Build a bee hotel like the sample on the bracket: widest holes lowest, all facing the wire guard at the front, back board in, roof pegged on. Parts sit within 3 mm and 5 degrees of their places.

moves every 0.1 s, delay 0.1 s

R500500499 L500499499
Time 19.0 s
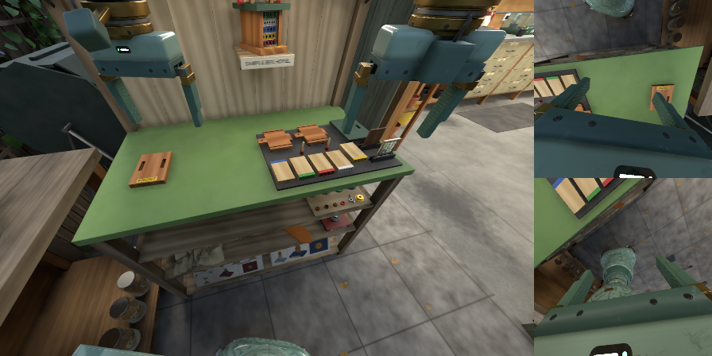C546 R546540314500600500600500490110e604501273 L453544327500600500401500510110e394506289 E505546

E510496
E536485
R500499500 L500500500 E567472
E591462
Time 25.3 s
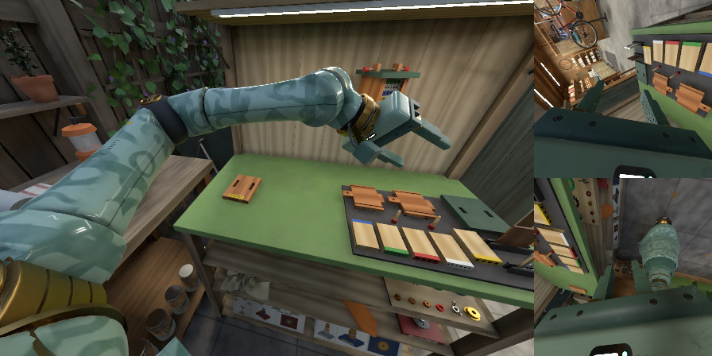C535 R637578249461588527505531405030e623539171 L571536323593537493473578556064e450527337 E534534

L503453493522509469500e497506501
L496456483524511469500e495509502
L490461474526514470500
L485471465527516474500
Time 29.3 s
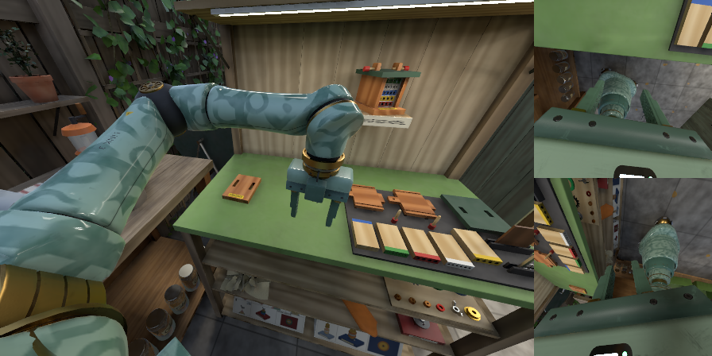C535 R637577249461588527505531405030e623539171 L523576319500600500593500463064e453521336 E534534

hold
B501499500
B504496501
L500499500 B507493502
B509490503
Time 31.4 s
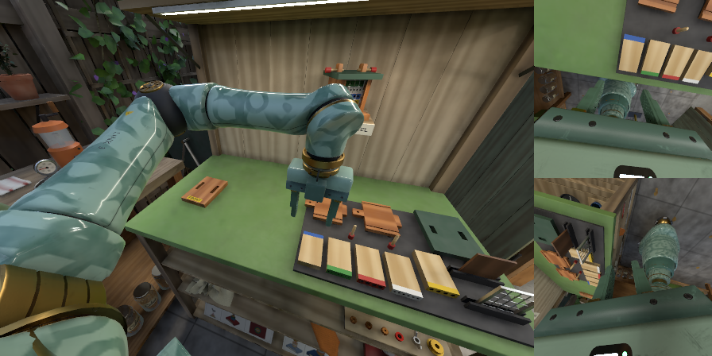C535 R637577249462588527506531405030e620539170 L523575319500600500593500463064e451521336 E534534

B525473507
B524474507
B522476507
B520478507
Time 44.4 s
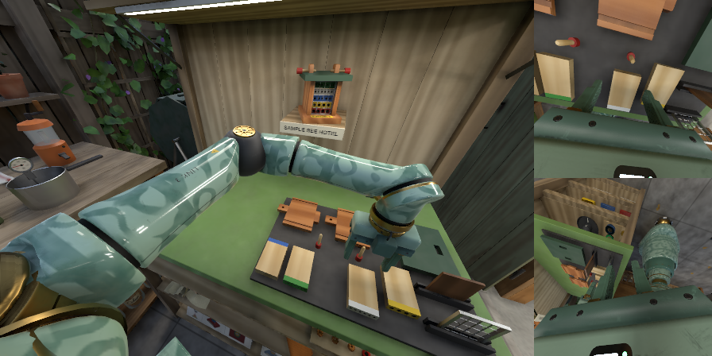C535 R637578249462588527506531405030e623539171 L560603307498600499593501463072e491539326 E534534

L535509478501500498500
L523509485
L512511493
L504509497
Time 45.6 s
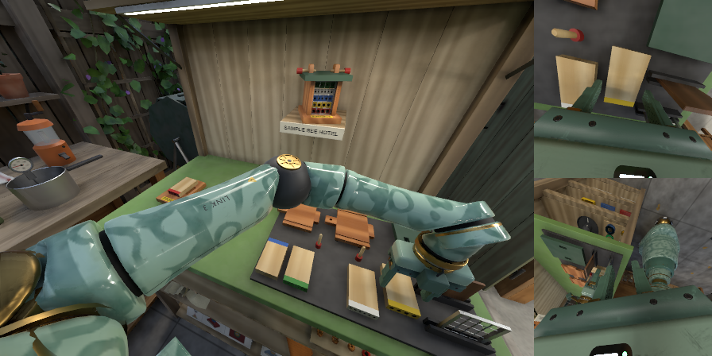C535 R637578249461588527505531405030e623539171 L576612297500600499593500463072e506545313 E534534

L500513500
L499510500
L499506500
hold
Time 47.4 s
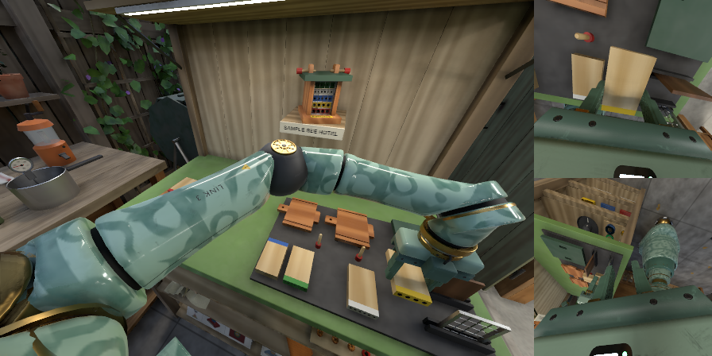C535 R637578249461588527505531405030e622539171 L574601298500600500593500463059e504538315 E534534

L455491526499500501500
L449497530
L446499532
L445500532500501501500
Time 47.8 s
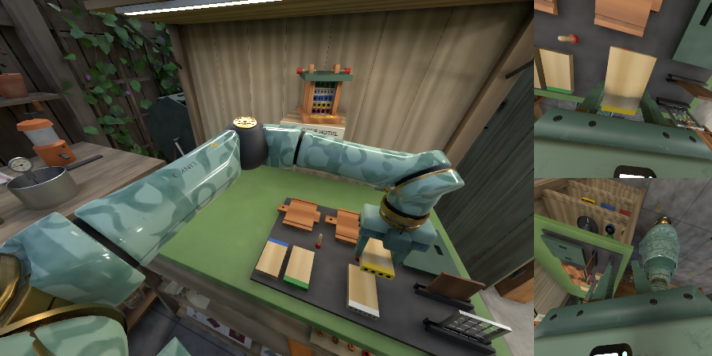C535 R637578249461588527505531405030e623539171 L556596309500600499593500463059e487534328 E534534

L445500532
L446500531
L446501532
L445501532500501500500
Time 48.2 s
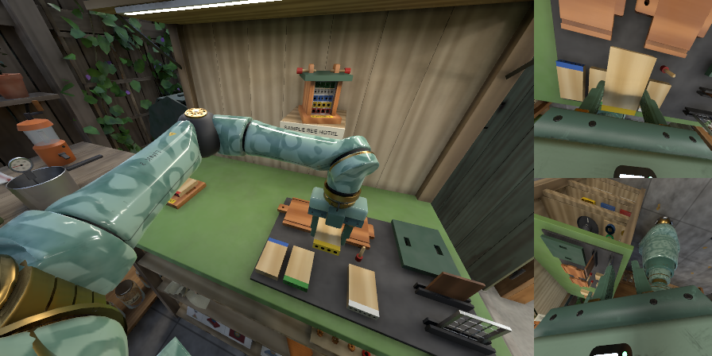C535 R637578249461588527505531405030e623539171 L534595322500600499592500462059e463533337 E534534

L445501532
L445502532
L446502532
L446503531500501501500
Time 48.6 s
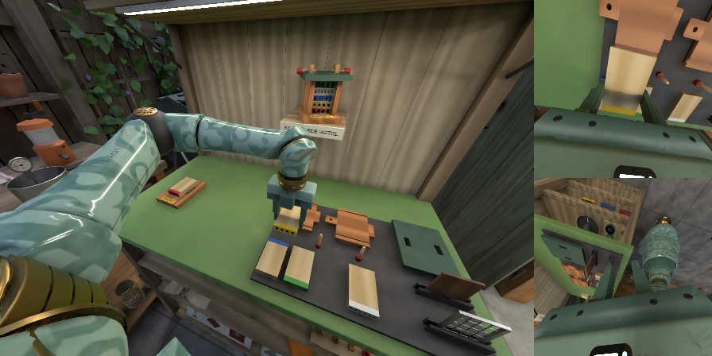C535 R637578249461588527505531405030e623539171 L511596336501600499592499461059e439533338 E534534

L445503532
L445503532
L445504532
L445504532
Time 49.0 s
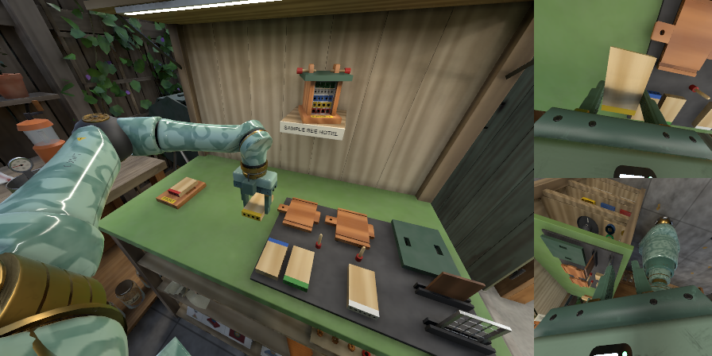C535 R637578249461588527505531405030e623539171 L489597349500600499592499460059e419535333 E534534

L445504532500501501500
L445504532
L445505532
L445505532501500501500
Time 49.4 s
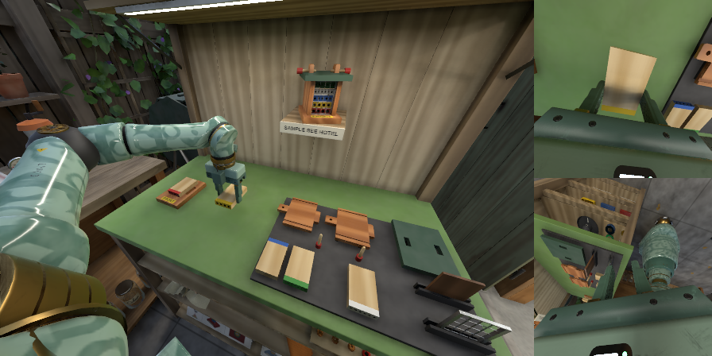C535 R637578249461588527505531405030e623539171 L466599363500600499591499459059e405538326 E534534

L445505532501501501500
L445506532
L445506532
L445506532
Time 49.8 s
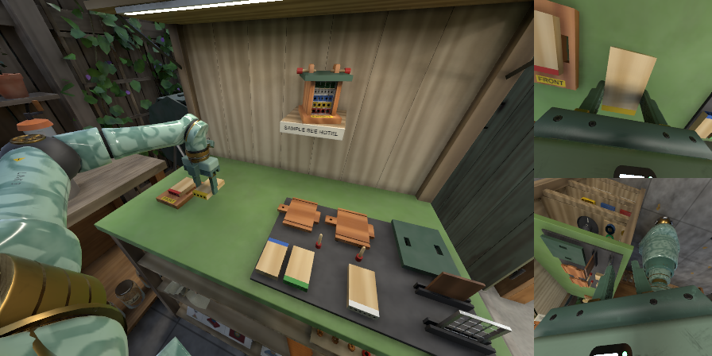C535 R637578249461588527505531405030e623539171 L444601377500600499591499458059e398540321 E534534

L446506531501501501500e502498502
L448506530
L455505526
L466506519
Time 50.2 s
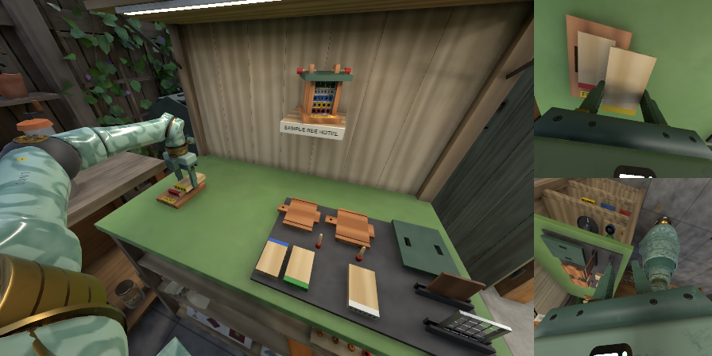C535 R637577249462588527505531405030e623539171 L422603390501600499591499458059e399540322 E534534

L478507512
L489509506
L496508502
hold
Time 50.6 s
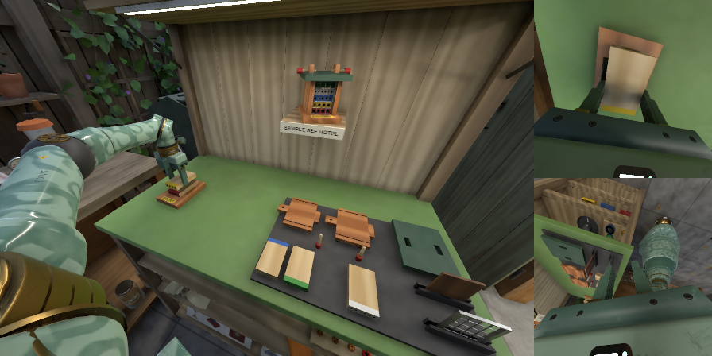C535 R637577249462588527505531405030e623539171 L412607396500600499591499458059e403541325 E534534

L499501500
hold
hold
L500503500
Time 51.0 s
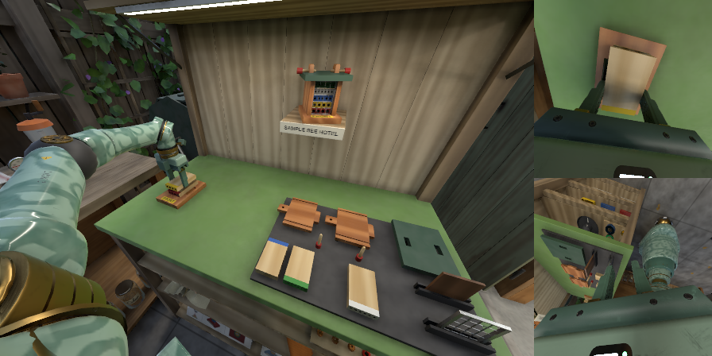C535 R637577249462588527505531405030e623539171 L412608396500600499591500458059e403542325 E534534

L500506500
L499506500
L499505499
hold
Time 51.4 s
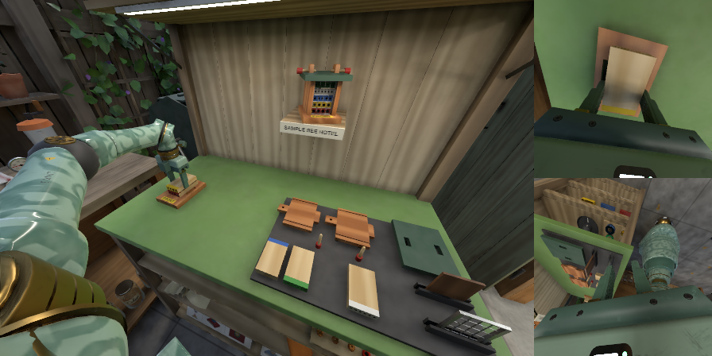C535 R637577249462588527505531405030e623539171 L412610396500600499591500458059e404542326 E534534

hold
L500499500500501500500
hold
hold
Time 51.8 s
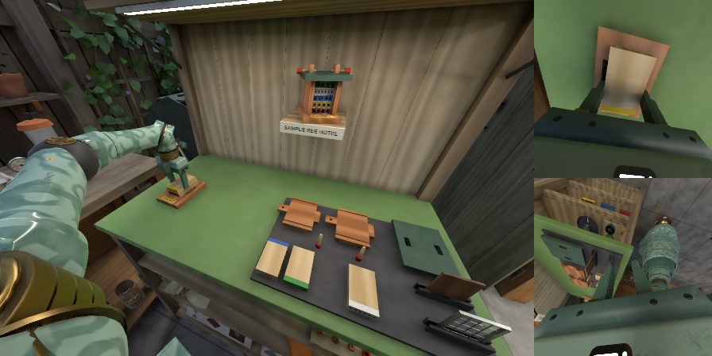C535 R637577249462588527505531405030e623539171 L412611396500600499590500457059e403543325 E534534

hold
L501500499
hold
hold
hold
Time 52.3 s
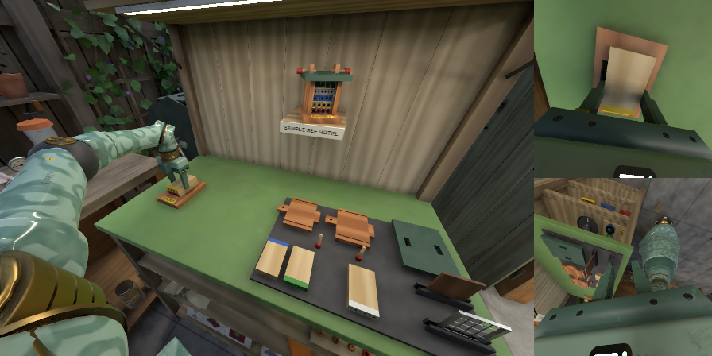C535 R637577249462588527505531405030e623539171 L412611396500600499590500457059e403543325 E534534

L499499500500499500510
L499499500500499500506
hold
L500500499
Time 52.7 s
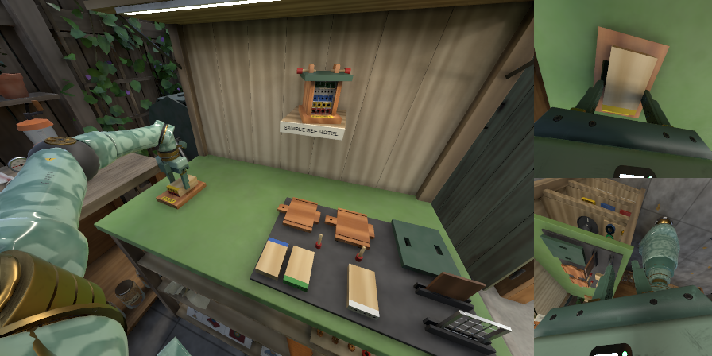C535 R637577249462588527505531405030e623539171 L412611396500600499591500458065e403543325 E534534

L500497499
L500490499
L501483498
L504477496
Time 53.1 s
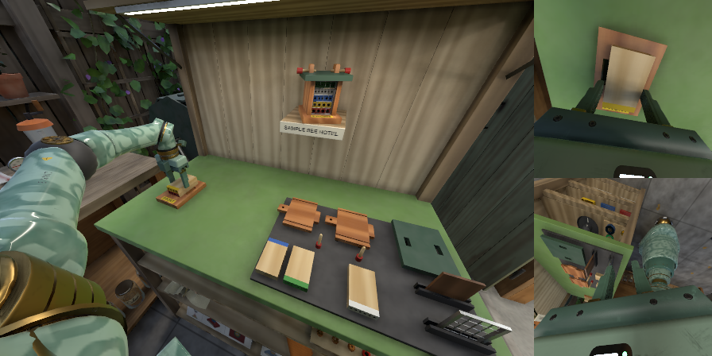C535 R637577249461588527505531405030e623539171 L412608396500600499591500458065e403542325 E534534

L511479491
L521488483
L531497474
L540502467499499500500
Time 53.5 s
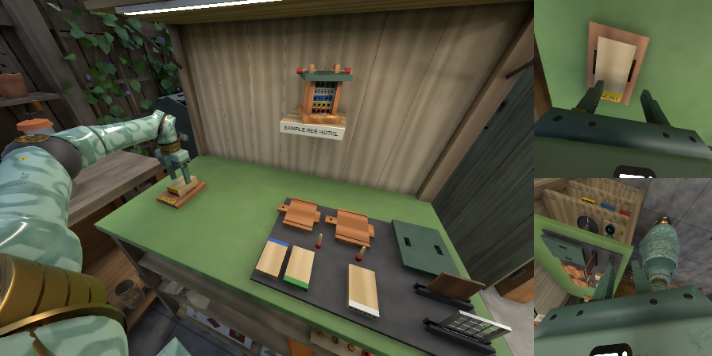C535 R637577249461588527505531405030e623539171 L418602390500600500591500458065e399540322 E534534

L545503462
L547504461
L547504461499499499500
L547504461
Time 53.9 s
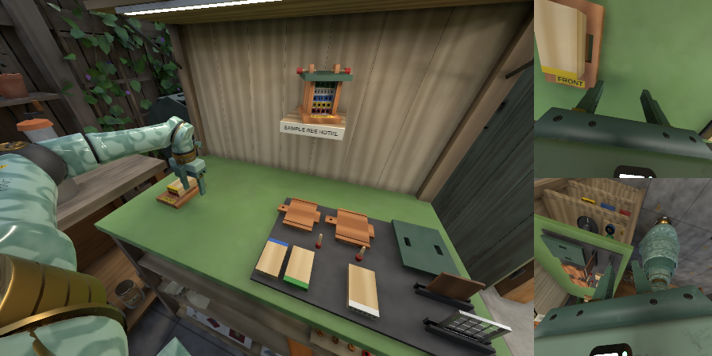C535 R637577249461588527505531405030e623539171 L437603375499600500591501459065e394542318 E534534

L548504461499499499500e505496506
L548504460e510494509
L548503460499499499500
L548503460
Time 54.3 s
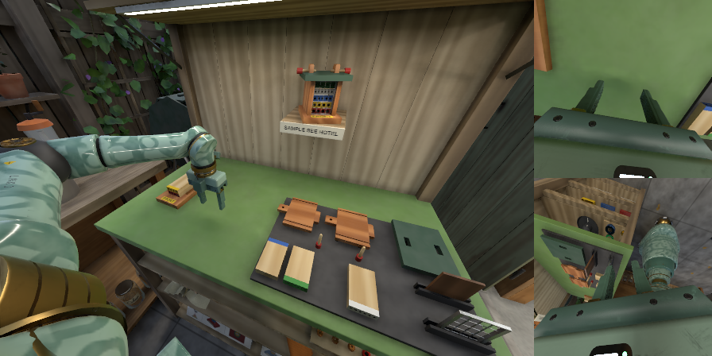C535 R637578249462588527505531405030e623539171 L457604358499600500592501460065e396541319 E534534

L548504460499499500500
L548504460499499500500
L549504460499499499500e534494521
L549503460499499499500e539493521
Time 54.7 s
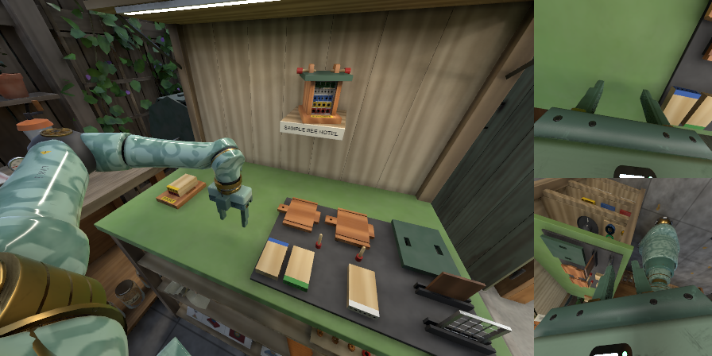C535 R637577249462588527506531405030e623539171 L477606341499600500592501461065e405539327 E534534

L547503461
L545504462499499499500
L538504468
L530503475499499499500
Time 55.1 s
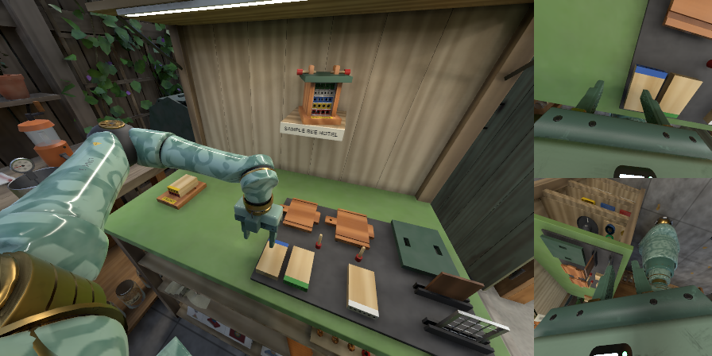C535 R637578249461588527505531405030e623539171 L496608326499600499593501463065e424538335 E534534

L519505483
L510508491
L503508497
hold
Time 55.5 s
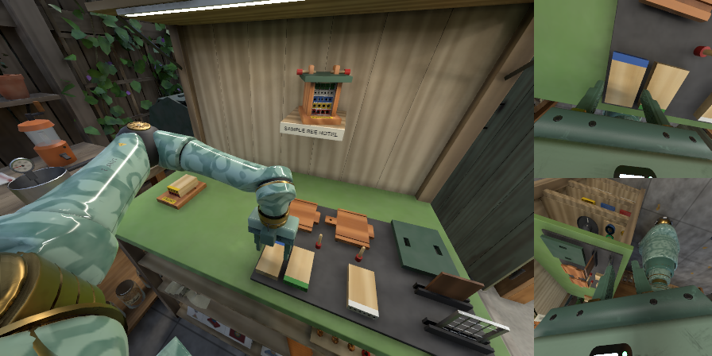C535 R637578249462588527505531405030e623539171 L503610320499600499593500463065e434540338 E534534

hold
hold
L501503501501501500500
L501507502
L501511501
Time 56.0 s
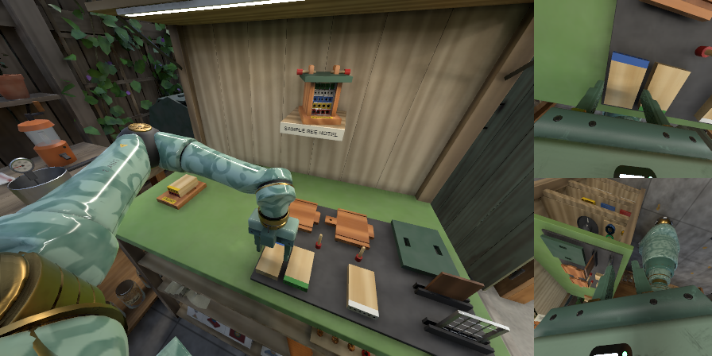C535 R637578249461588527505531405030e623539171 L503611320500600499593500463065e434541338 E534534

L500513500
L500512500
L500509500
L500505500
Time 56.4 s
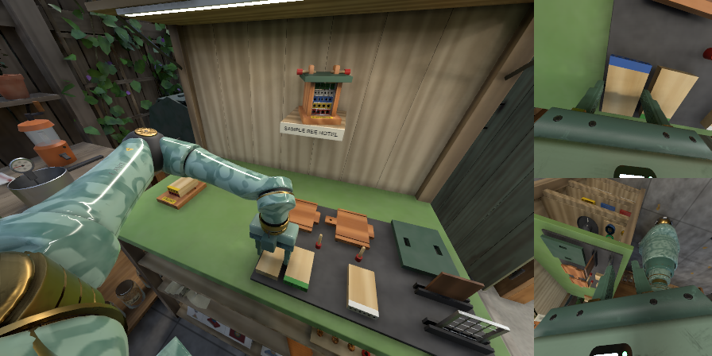C535 R637578249461588527505531405030e623539171 L503616321500600499593500463065e435543338 E534534

hold
hold
L499500499
L499500499500500501460
L499500500500500501460
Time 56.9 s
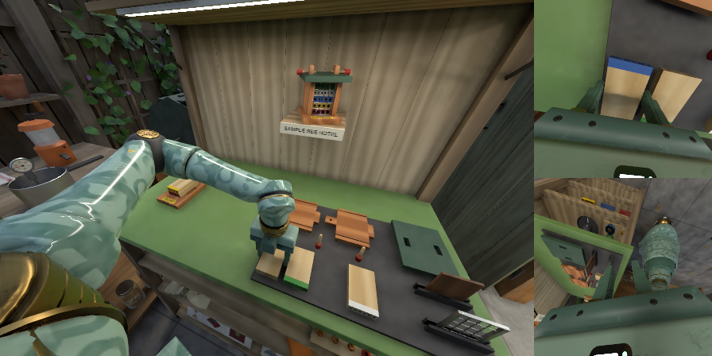C535 R637578249461588527505531405030e623539171 L503618321500600499593500463065e436544338 E534534

L500499500500500500460
L500499500500500500490
L500499500500500500490
L500493500500500500490
L499487500
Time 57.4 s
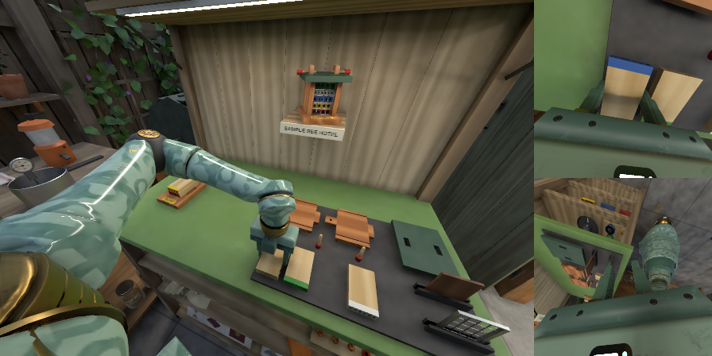C535 R637578249461588527505531405030e623539171 L503618321499600499593501463059e436544338 E534534

L498484501500499500500e497489500
L496485503500496500500e495490499
L489490508500490500500e486495497
L482493514500483500500
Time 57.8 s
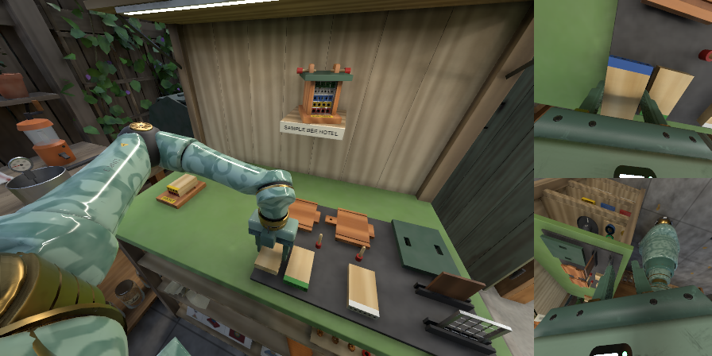C535 R637578248461588527505531405030e623539171 L502611321499600499594501465059e434540338 E534535

L473495521500475500500
L467495528501468500500
L464494530501465500500
L463494531500465500500
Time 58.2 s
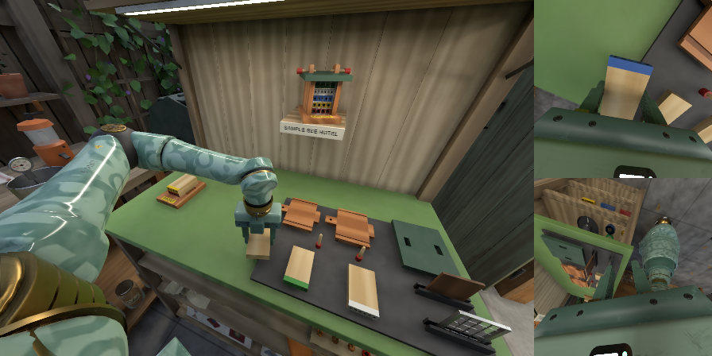C535 R637578249461588527505531405030e623539171 L492609330500600499600500499059e421540334 E534534

L463494531500464501500
L463494531500464501500
L463493531501464501500
L463493531501464500500
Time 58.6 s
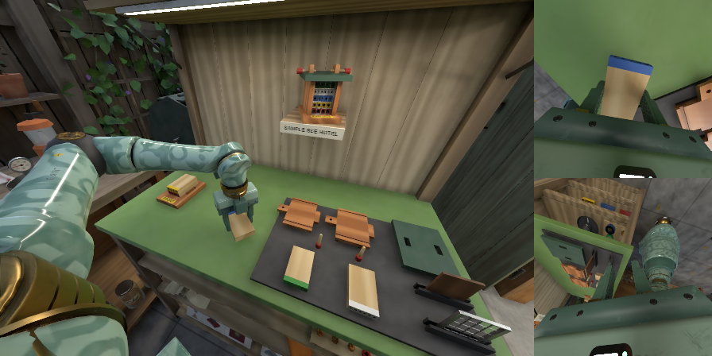C535 R637578249461588527505531405030e623539171 L476607343500600499586501550059e407542328 E534534

L463494532500464500500
L462494532500464500500
L463494531500464501500
L463494530501465501500
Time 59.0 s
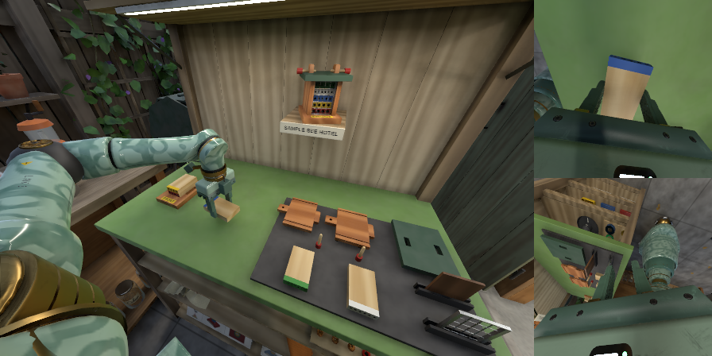C535 R637578249461588527505531405030e623539171 L461604357500600499548501588059e398543322 E534534

L463493531501465501500
L463494531500464501500
L464494531500464500500
L463494531501464500500
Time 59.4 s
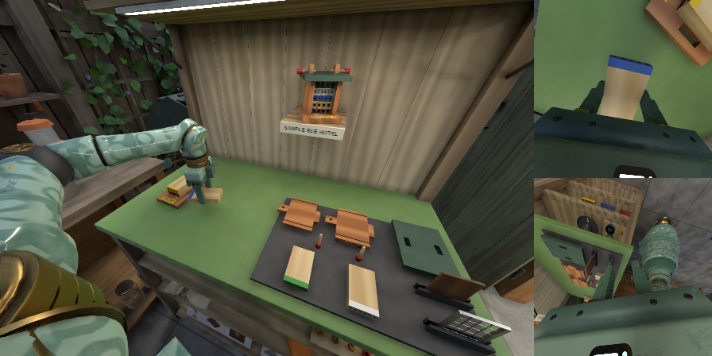C535 R637578249461588527505531405030e623539171 L445602370500600499497501600059e395543319 E534534

L463493531501465501500e503495504
L463493531501465501500
L464492531501465501500
L464493531500465501500
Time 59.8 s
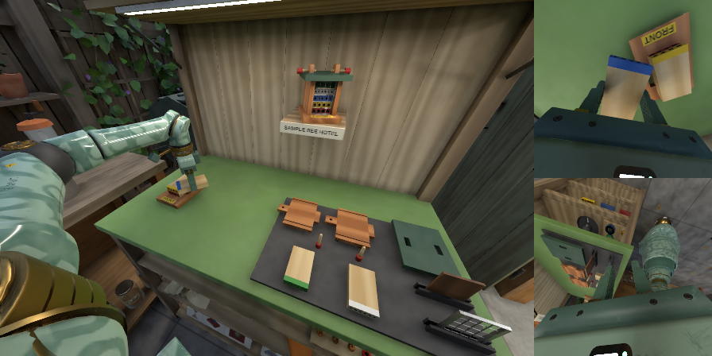C535 R637577249462588527505531405030e623539171 L429599384500600499447501585059e396542320 E534534

L468494528501469501500
L474497523501474501500
L482503516501482501500
L489510510501489500500
